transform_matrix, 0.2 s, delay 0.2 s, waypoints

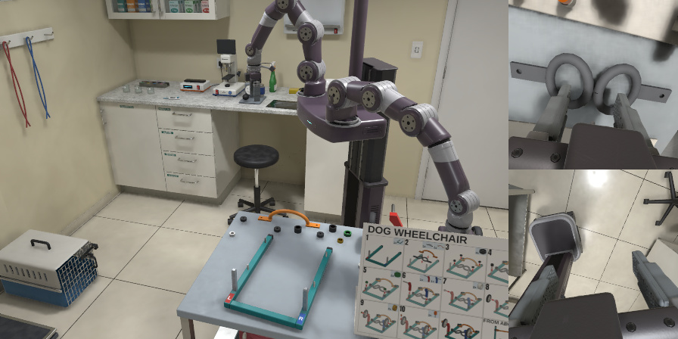R 277 -386 335, 0 0 -100, 0 -100 0, 94. L -119 662 57, 0 -1 -100, -89 45 0, 55. Base. Camera 657 1536 898, -17 -88 -44, -98 20 -2
right matrix: 1.000 0.000 -0.001 0.277 0.000 -1.000 0.000 -0.386 -0.001 0.000 -1.000 0.335; gripper: 0.094
left matrix: -0.452 -0.892 -0.004 -0.119 -0.892 0.452 -0.009 0.662 0.010 -0.001 -1.000 0.057; gripper: 0.055
base: 0.000 0.000 0.000

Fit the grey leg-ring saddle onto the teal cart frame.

right matrix: 1.000 0.001 -0.001 0.278 0.001 -1.000 -0.001 -0.386 -0.001 0.001 -1.000 0.335
left matrix: -0.461 -0.887 -0.003 -0.120 -0.887 0.461 -0.002 0.663 0.003 0.002 -1.000 0.028
base: 0.000 0.000 -0.001
